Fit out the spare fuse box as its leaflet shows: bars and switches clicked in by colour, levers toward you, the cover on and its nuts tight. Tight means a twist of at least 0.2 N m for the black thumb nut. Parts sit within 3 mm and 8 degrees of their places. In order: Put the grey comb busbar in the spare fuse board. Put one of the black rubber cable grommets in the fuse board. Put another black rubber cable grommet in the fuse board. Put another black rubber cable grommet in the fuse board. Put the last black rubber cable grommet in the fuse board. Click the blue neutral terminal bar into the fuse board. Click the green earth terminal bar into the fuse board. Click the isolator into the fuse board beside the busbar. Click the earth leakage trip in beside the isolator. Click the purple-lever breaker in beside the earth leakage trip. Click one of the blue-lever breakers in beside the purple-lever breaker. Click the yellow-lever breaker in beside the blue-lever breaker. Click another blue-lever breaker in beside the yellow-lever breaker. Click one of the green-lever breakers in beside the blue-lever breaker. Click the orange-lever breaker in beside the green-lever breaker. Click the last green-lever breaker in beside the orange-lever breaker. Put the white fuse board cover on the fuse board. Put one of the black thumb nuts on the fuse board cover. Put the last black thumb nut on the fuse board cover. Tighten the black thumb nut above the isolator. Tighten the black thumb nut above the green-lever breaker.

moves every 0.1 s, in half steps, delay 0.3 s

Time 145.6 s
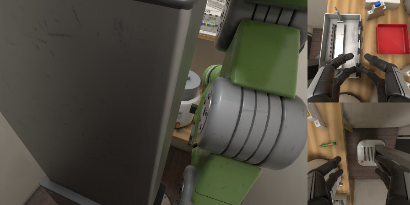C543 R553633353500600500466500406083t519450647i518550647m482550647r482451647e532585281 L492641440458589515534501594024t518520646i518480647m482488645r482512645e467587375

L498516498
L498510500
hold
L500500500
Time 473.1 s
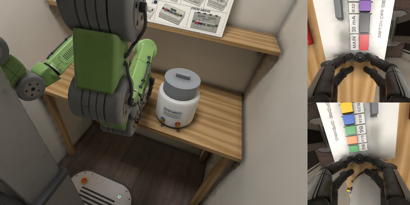C543 R499645413500600500545500589026t518479646i518521647m482521646r482479646e485600339 L436645438500600499463499407026t518522647i518479646m482479647r482520646e397605376

L488498500502490500500
Ri500498499 L476498501502480500500t500498500
L470498500500470500500
L467498497500466500500t500499500
L471498498500480500500t500501500
L480498501500504500500
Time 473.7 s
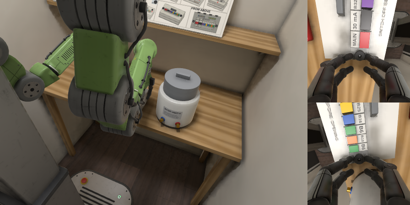C543 R499646413500600500545500589026t518479646i518521647m482521646r482479646e485600339 L433645438500600500472500404025t518520646i518479646m482479647r482520646e395605374

L488498502500512502500
hold
L500498498500502500500
hold
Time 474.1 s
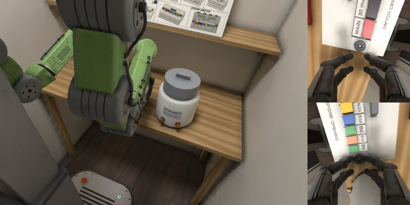C543 R499646413500600500545500589026t518479646i518521647m482521646r482479646e485600339 L428645438501600500480500402025t518521646i518479646m482479647r482520646e394605373

L499498496500498500500t500499500i500501500m500502500r500499500
L499500482500476500500t500496500i500504500m500505500r500496500
L501500464500448500500
L506500459500446500500t500496500i500504500m500505500r500496500
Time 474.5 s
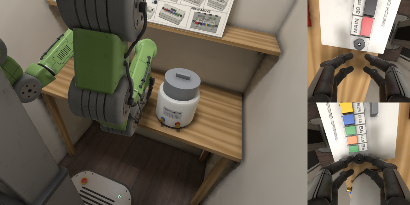C543 R499646413500600500545500589026t518479646i518521646m482521646r482479646e485600339 L428645438500600500479500402026t518521646i518479646m482480647r482520646e394605373

L511498466502464500500t500499499m500503499
L511498480500482500500t500489496i500517494m500517493r500484494
Lt500498500i500502500m500501500r500498500
Lt500491497i500513495m500513495r500487495
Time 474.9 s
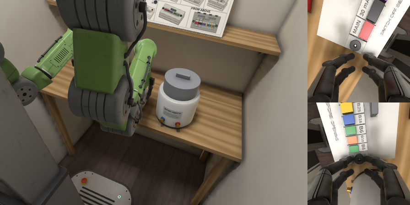C543 R499645413500600500545500589026t518479646i518521646m482521646r482479646e485600339 L429645431500600500510500401017t518516646i518483646m482485646r482516646e392606368

Ri500497499 L500500498t500504502i500494503m500493503r500506503
hold
Ri500497500
hold
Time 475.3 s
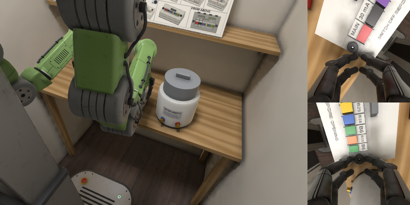C543 R499646413500600500545500589026t518479646i518521646m482521646r482479646e485600339 L430645431500600500513500401000t518509644i518493643m482493644r482507644e392606368

L509500507500496500500m500498501
L519500518500492500500
L516498524500520500500
Ri500497499 L510496531502560498500i500495501
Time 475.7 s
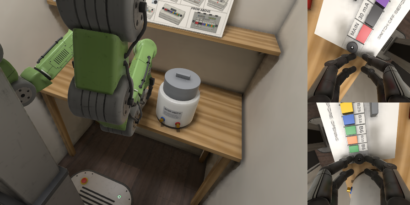C543 R499645413500600500545500589026t518479646i518521647m482521646r482479646e485600339 L430645431500600500514500401012t518514646i518486647m482486646r482514646e392606369

L511496535502586498500i500492503
L517494536502594500500i500488504
L525494533500594500500i500484505
L530494530500592498500i500480506
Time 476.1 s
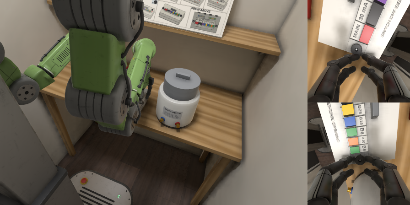C543 R498645413500600500545500589027t518479646i518522647m482521646r482479646e485600339 L430646436500600500482500402002t518514646i518497643m482486647r482514646e395605373

L537496521500592498500i500477508
Ri500497499 L538500511500590500500i500473509
L527498516502560500500t501498500i500496501
L509498523502518500500i500506498
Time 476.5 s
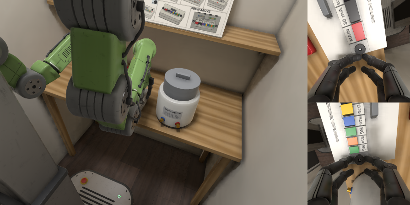C543 R499645413500600500545500589025t518479646i518520647m482521646r482479646e485600339 L435645443500600499425500434014t518516646i518485647m482486647r482514646e398603379

L482498513500464500500t501493499i500509498
L454498492500420498500t501494499
Ri500498499 L446500463502394500500t500499500i500503499
L455500442502384500500t500501500
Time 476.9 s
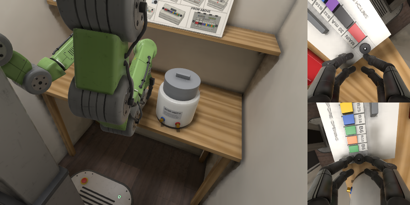C543 R499646413500600500545500589025t518479646i518520646m482521646r482479646e485600339 L437645447500600500415499447016t519515647i518482647m482486647r482514646e400602382

L482498432500384500500
L507500432500388500500
L523500460498418502500
L525500494498458500500
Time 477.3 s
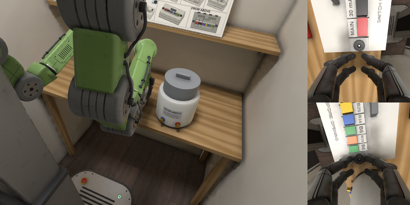C543 R499645413500600500545500589026t518479646i518521646m482521646r482479646e485600339 L428645437501600500479501402012t519514647i518486647m482486647r482514646e394605371

L515498522500514500500
L508498531500560498500
L511496535500586498500i500495502
L517496536500594498500i500492503
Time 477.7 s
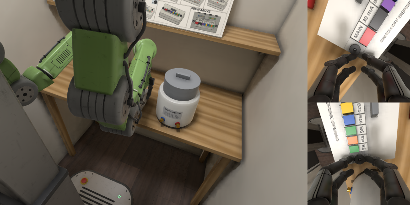C543 R498645413500600500545500589026t518479646i518521646m482521646r482479646e485600339 L431645433499600500511500401008t519514647i518490645m482486647r482514646e393606370

Ri500497500 L520498529500596500500i500494502
Ri500497500 L524496525500596500500i500494502
L525496519502594500500i500499500
L527498516502590498500i500502499
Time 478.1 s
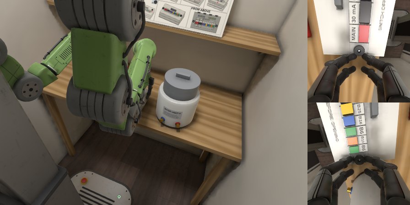C543 R499646413500600500545500589025t518479646i518520646m482521646r482479646e485600339 L433645440500600499451499413015t519516647i518485647m482486647r482514646e397604376

L521498523502560498500t500493498
L511498533502518500500t499490497
L489498524500464500500t499488496
L464498503500420500500t500492497
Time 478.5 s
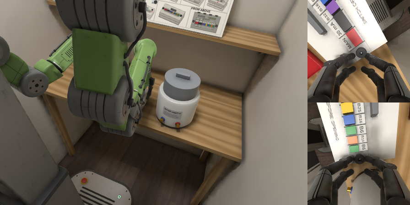C543 R499645413500600500545500589026t518479646i518521647m482521646r482479646e485600339 L437645444500600500411500454021t519522649i518485647m482486647r482514646e399603380

L453498478502402500500t500501500
L454498462502402500500
Ri500499499 L471498452500400500500t500504502
Ri500499499 L491500449500398500500
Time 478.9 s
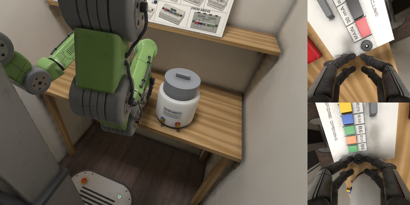C543 R499646413500600500545500589024t518479646i518520646m482521646r482479646e485600339 L432645445500600500440500420009t518510645i518485646m482486647r482514646e398604379

L507500465500426500500
Ri500497499 L516502484498466500500
L518500496
L514500500
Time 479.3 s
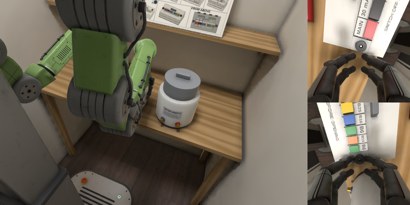C543 R499645413500600500545500589026t518479646i518522646m482521646r482479646e485600339 L429645437500600501501501400013t518514647i518485646m482486647r482514646e394605372

L508498501
Lt501499499
L502498500502500500500t501498499
Ri500497500
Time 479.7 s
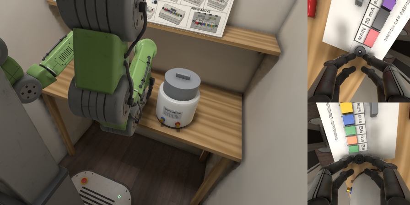C543 R499645413500600500545500589026t518479646i518521646m482521646r482479646e485600339 L432645436500600499504499400014t518516647i518485646m482486647r482514646e395605373

Lt501497499
Lt501499499i500498500m500498500r500503500
L504498499t501504499i500494500m500493500r500507500
L506498501t501505499i500494500
L508498501t501505499
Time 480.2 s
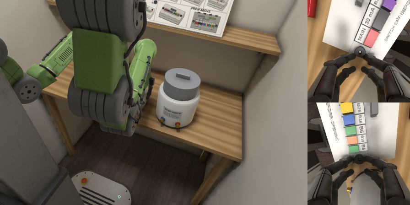C543 R499645413500600500545500589026t518479646i518521647m482521646r482479646e485600339 L432645436500600500504500400014t518516647i518485646m482486647r482514646e395605373

L510498499t500503499
L510498499
L510498499
Ri500498499 Lt500499500
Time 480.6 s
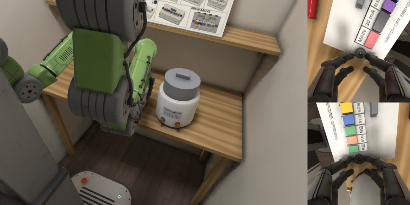C543 R499645413500600500545500589025t518479646i518521647m482521646r482479646e485600339 L433645436500600500504500400026t519522646i518480646m482479647r482520647e395605373

Lt500499501
Lt500498501
hold
Lt500501500i500501500m500502500r500498500
